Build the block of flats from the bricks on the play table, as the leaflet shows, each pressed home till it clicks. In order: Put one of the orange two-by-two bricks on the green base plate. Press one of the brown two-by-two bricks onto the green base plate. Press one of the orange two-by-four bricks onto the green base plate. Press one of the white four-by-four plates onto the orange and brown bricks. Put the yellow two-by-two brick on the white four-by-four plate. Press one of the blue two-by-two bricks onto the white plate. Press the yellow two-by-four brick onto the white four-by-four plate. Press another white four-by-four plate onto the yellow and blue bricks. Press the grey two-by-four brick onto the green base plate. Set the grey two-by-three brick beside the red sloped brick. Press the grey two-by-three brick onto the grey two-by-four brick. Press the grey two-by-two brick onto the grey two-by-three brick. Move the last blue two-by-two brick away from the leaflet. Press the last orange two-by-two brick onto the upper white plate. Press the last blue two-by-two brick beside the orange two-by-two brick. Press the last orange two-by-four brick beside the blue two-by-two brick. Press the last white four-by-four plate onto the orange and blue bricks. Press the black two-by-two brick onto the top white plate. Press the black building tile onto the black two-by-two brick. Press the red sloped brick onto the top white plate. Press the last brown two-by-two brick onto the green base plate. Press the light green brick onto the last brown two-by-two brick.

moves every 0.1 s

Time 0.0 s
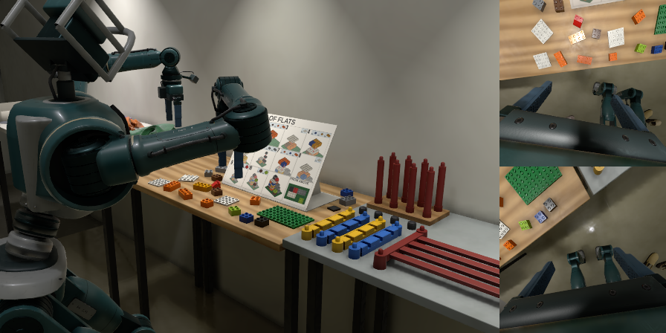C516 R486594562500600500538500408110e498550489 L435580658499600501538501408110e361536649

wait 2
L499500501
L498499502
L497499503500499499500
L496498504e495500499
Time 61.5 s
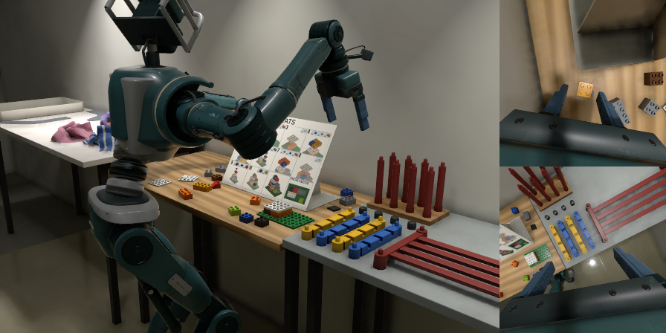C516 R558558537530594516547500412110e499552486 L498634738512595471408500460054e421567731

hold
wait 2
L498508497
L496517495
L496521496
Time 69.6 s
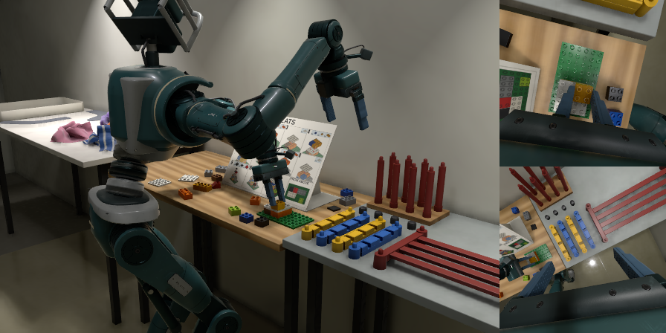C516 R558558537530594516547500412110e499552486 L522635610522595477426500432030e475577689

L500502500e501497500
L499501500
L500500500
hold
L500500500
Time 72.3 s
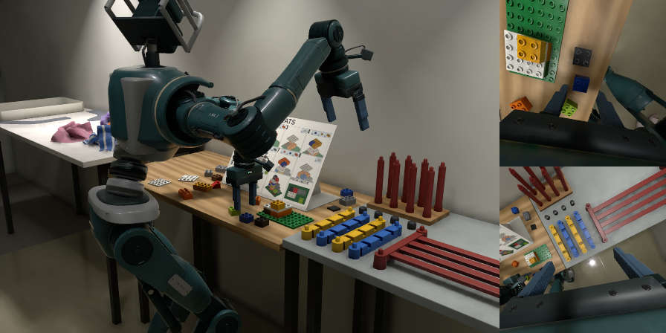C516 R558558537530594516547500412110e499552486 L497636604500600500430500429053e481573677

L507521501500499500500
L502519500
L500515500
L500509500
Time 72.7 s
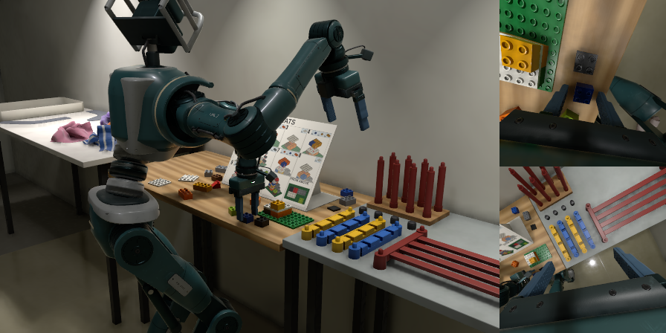C516 R558558537530594516547500412110e499552486 L498644604500600500430500428053e480577676

L500504500
hold
hold
L500499500500500500460
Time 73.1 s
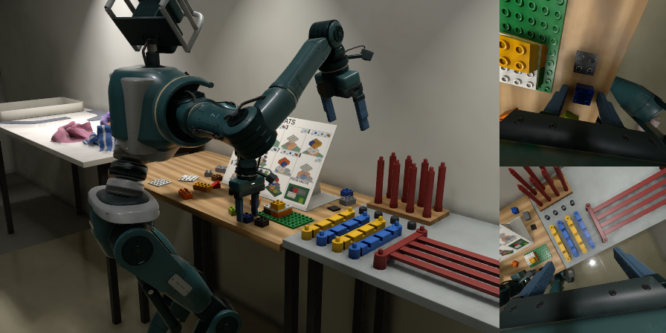C516 R558558537530594516547500412110e499552486 L498644604500600500430500428053e480578676

L500499500500500500460
L500500500500500500460
L500500500500500500460
hold
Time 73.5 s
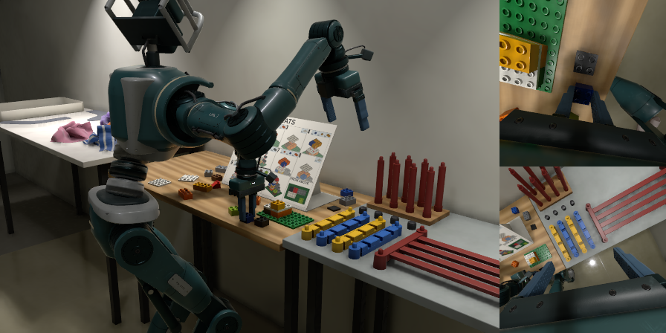C516 R558558537530594516547500412110e499552486 L498644604500600500430500428030e480578676

hold
L500499500
L500491500
L501482501
L504476505
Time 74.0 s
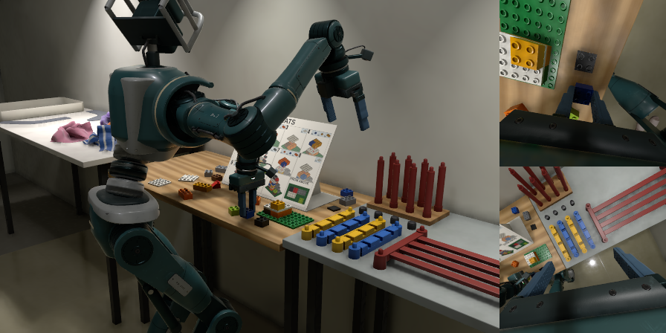C516 R558558537530594516547500412110e499552486 L498639604500600500430500428030e481576676

L509475509
L521478516500502500500
L531482521500504500500
L532491522501503500500e499488510
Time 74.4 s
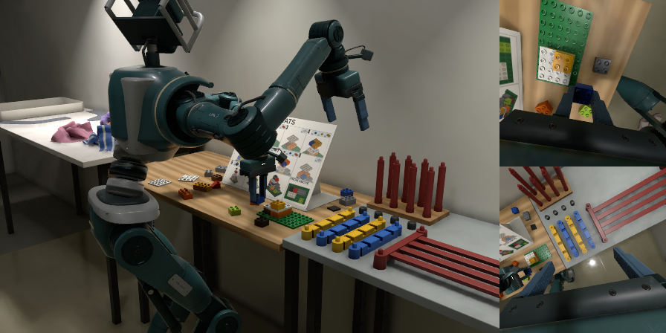C516 R558558537530594516547500412110e499552486 L508630611500600500428500431030e481570681

L528499520501502500500e499492507
L520504515
L512505509
L505505504
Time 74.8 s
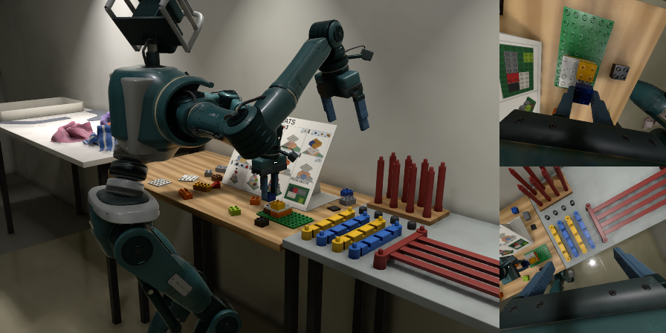C516 R558558537530594516547500412110e499552486 L515632617500600500427500432030e480569682

L502505502500500499500
L501504501
L500503500
hold
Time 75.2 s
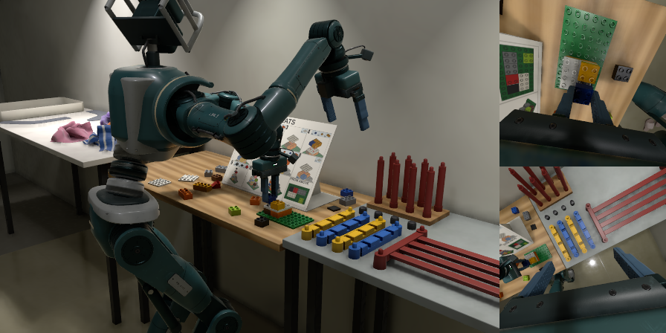C516 R558558537530594516547500412110e499552486 L515633617500600500427500432030e480569683

hold
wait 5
L502501498500501500500
L503503496
L503504496
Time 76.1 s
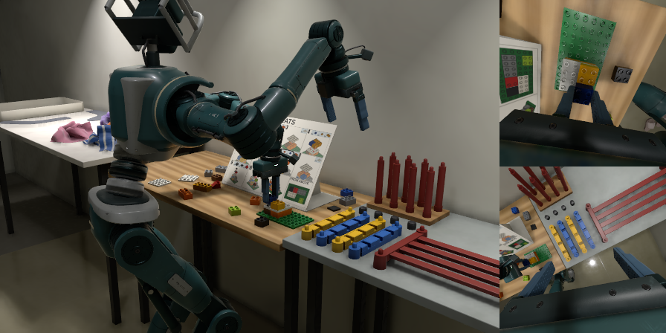C516 R558558537530594516547500412110e499552486 L516634616500600500426500433030e480570681

L501504499
L500503501
L500502501
L499501500
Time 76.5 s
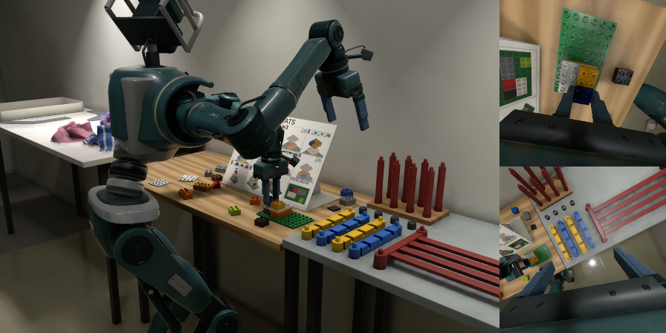C516 R558558537530594516547500412110e499552486 L516635616500600500426500433030e480570681

L499501499
hold
L501503499
L501507499
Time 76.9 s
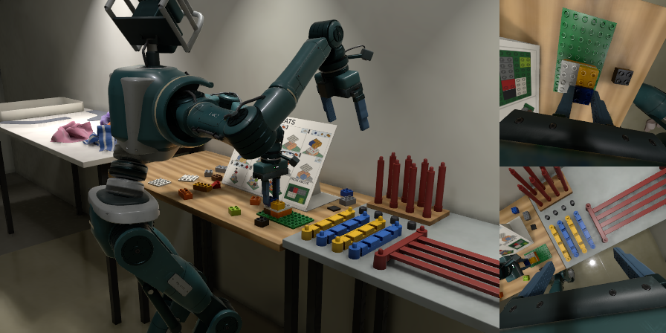C516 R558558537530594516547500412110e499552486 L516635616500600500426500433030e480571681

L500512500
L499514500
hold
L499510500
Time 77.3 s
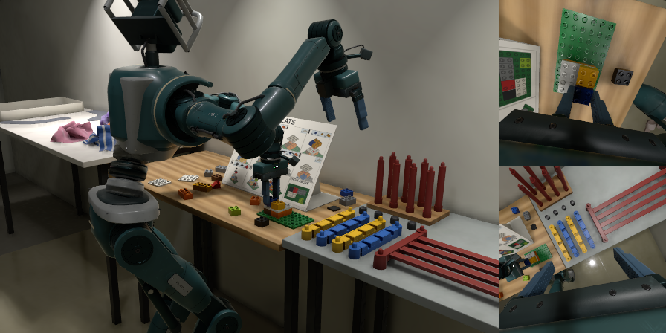C516 R557558538530594516547500412110e499552486 L516635616501600499426500433030e480571681

L499505500
L499504500
hold
hold
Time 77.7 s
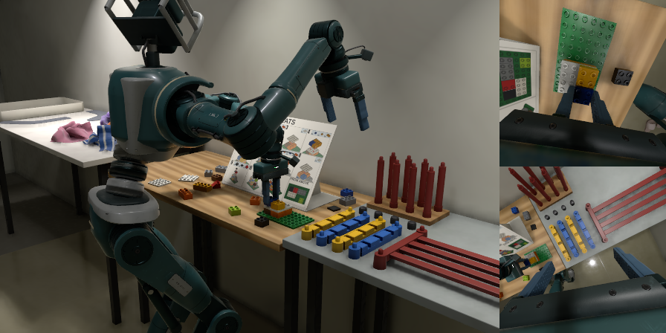C516 R558558537530594516547500412110e499552486 L516635616501600500426501432030e480571681

hold
L500502500500500502500
L500500500501500503500
L500499499
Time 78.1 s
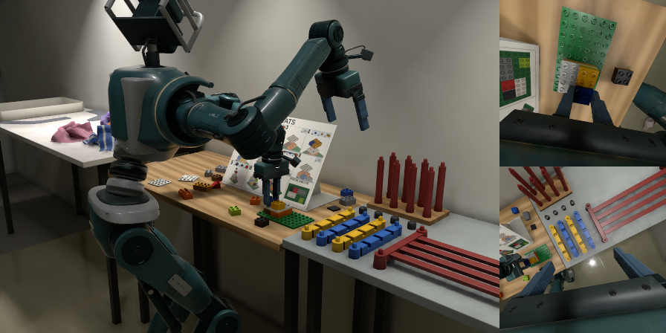C516 R558558537530594516547500412110e499552486 L516635616498600501426499432030e480571680

L500500499
hold
hold
L500501501
L500503501
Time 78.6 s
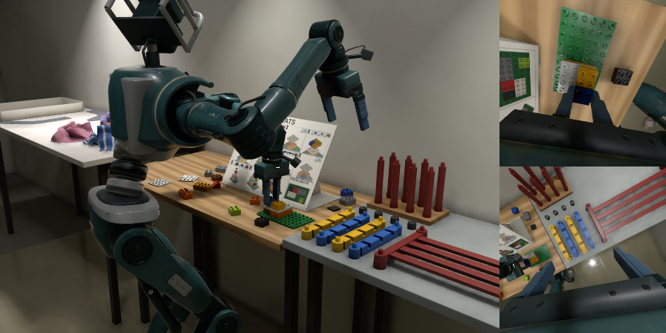C516 R558558537530594516547500412110e499552486 L516635616498600501426499432030e481571680

L500507500
L500511500
L500513500
hold
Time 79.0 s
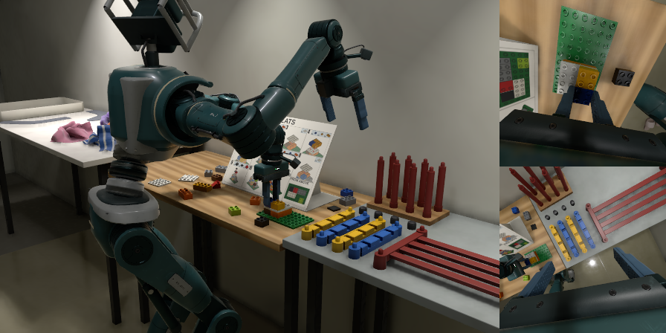C516 R557558537530594516547500412110e499552486 L516636616499600501426500432030e481572680

L500506500
L500501500
L500500500
hold
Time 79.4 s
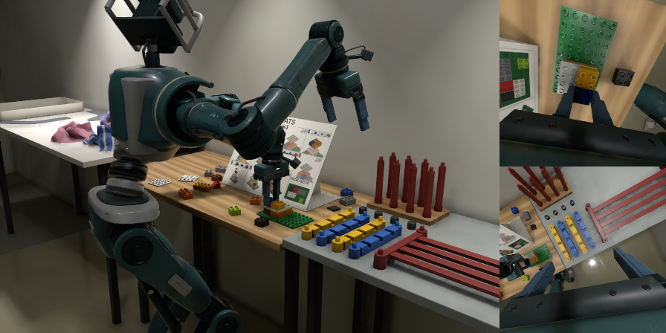C516 R558558537530594516547500412110e499552486 L516636616499600501426500432030e480572680

hold
hold
R496506511500500500476 L500500500500500501510
R490513523499499501500 L500498500
R484520533499498503500 L499491501500500500500
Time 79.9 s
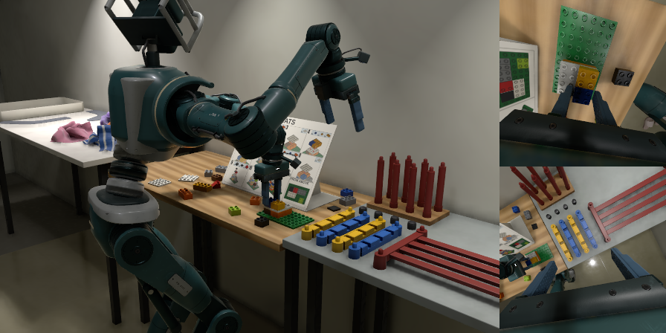C516 R556561542529594515547500412096e500552487 L516636616498600501426499432040e481572680

R480525538498497504500 L497483505501500499500
R477529538497496505500 L489482518e495488520
R475532537497495505500 L481484530e487487536
R473534534497495506500 L475485540499500500500e480490544
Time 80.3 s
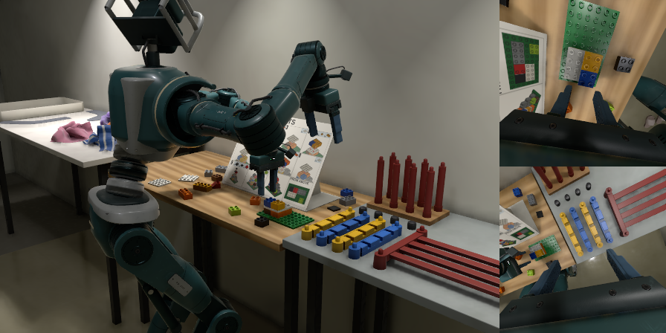C516 R547573558522597513552499415086e505551490 L512629623499600502426500432040e478567688

R471534530496495507500 L473484542498500499500e474490547
R469535528496495507500 L472483543498500499500
R468535527497495506500 L472482543498500499500
R468532527497495505500 L472482543498500499500
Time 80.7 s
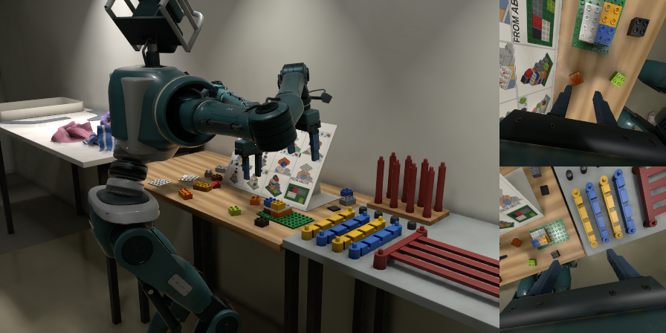C516 R534588571512599509558500419086e512551495 L500621641502600499426500432040e465563709

R470528527497496504500 L472483543498500498500
R475523525498497503500 L472482543497500498500
R482516519499499502500e517500518 L472481542497500498500
R490509510e509499511 L471480542497500498500
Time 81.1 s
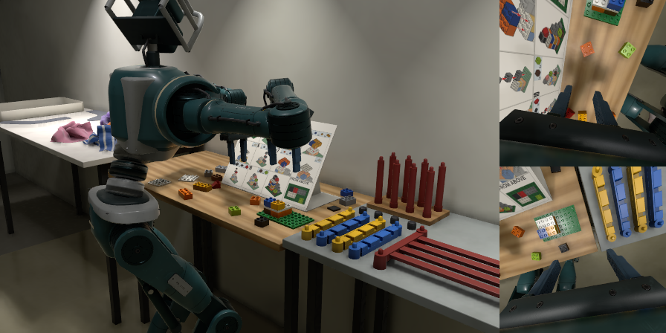C516 R523598581508600505562499421086e521552504 L488613660505600494426500432040e444559725

Re502499503 L472480540497500498500
R500500500 L472479540497500497500
L472479540497500497500
R500500500500499501500 L471479541497500497500
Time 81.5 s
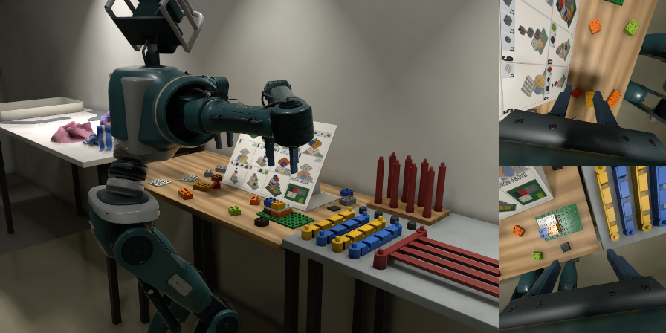C516 R523599582508600505562500421086e522552504 L476605677510599490426500433040e415555733

L472478540497500497500
R500500500500500500500 L472478540497500497500
L472478540497500497500
L471478541497499497500
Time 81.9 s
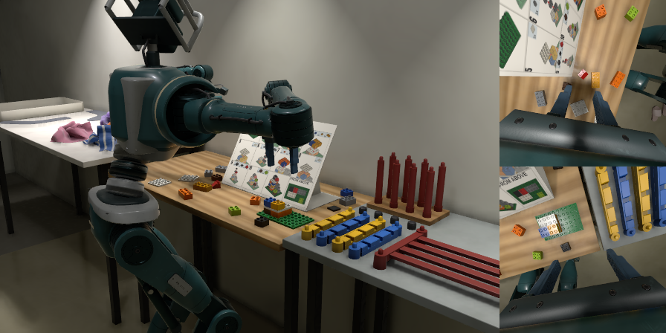C516 R522599582507600506562500421086e522552504 L463595694515598485426500433040e386553730

L472478540497500497500
L472478540497500498500
L472479541498500498500
L472479541498500498500e476503486
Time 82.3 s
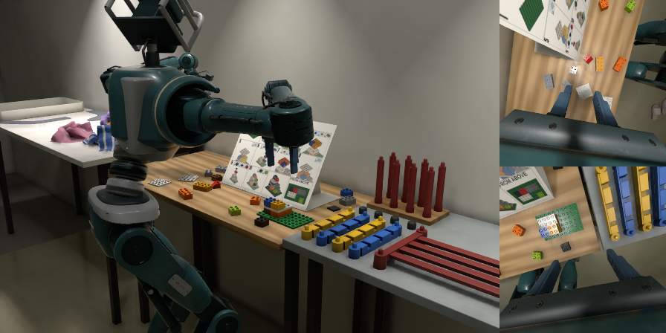C516 R522599582507600506562500421086e522552504 L451586711519596480426500432040e368552722

L471479542498500498500e481505489
L471479542498500498500e486504491
L471479541e492502494
L472480540499500499500e497501498
